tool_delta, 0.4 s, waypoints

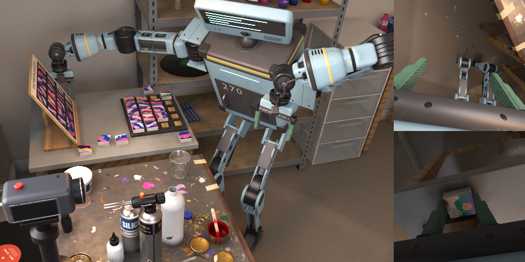R -569 1005 1650, 4 99 -13, 96 0 29, 45. L 304 813 1160, -1 100 1, -85 -2 53, 110. Base. Camera 1026, 3 58 81, 100 -5 0

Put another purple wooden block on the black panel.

R496500473500500500488 L500500500 B500500500
